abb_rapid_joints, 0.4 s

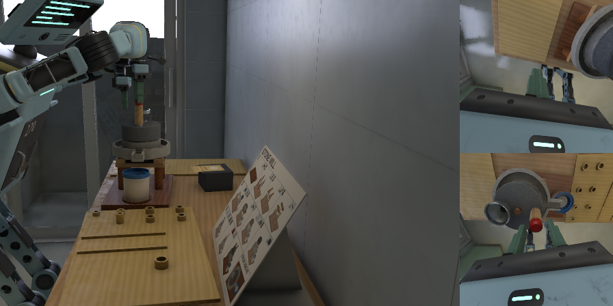R joints 138 1 -90 78 -65 96 -117, 445 59 1145, -1 -1 -100, 25 -97 1, 42. L joints 123 69 -77 126 105 -105 59, 372 315 1082, 1 1 -100, -1 -100 -1, 0. Torso joints 437. Base. Camera 558 -1553 1358, 13 96 -24, 99 -12 3
T_ROB_R: MoveAbsJ [138.2,1.5,-90.4,78.5,-65.1,96.1,-116.7], vmax, fine, tool0;
T_ROB_R: g_MoveTo 41.7;
T_ROB_L: MoveAbsJ [122.6,69.2,-77.4,126.5,105.0,-105.3,58.6], vmax, fine, tool0;
T_ROB_L: g_MoveTo 0.0;
Set_torso [437.4];
Set_base [0.0,0.0,0.0];

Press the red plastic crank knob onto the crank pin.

T_ROB_R: MoveAbsJ [140.4,3.0,-88.4,77.8,-63.5,99.2,-117.3], vmax, fine, tool0;
T_ROB_L: MoveAbsJ [122.6,69.1,-77.4,126.5,105.0,-105.3,58.7], vmax, fine, tool0;
